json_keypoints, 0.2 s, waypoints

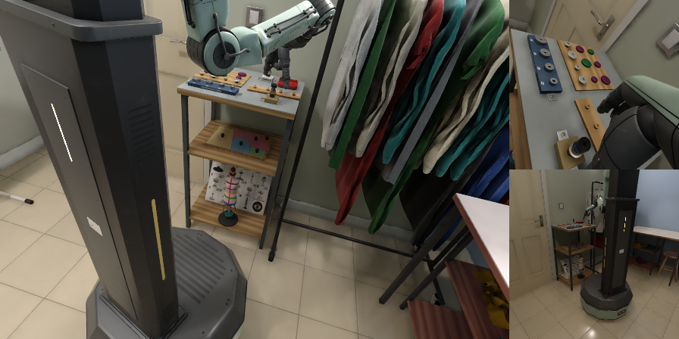R 512 -26 912, 0 0 -100, 47 88 0, 82, tips 20 -13 147, 20 124 149, 8 52 91, -14 48 80. Base. Camera -347 -453 1209, 71 37 -60, 54 -83 13
{"arm": {"points": [511.8, -26.0, 1031.8, 488.2, -71.3, 911.8, 536.1, 18.6, 911.7], "thumb": [20.0, -13.1, 147.5], "index": [19.9, 123.8, 148.9], "middle": [7.6, 51.7, 91.3], "ring": [-13.5, 48.1, 79.5]}, "base": [0.0, 0.0, 0.000]}

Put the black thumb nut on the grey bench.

{"arm": {"points": [511.9, -26.0, 1031.2, 486.9, -68.4, 911.2, 537.5, 15.7, 911.1], "thumb": [19.5, -10.1, 148.5], "index": [19.4, 118.7, 149.9], "middle": [7.5, 52.1, 90.1], "ring": [-13.6, 48.1, 79.1]}}
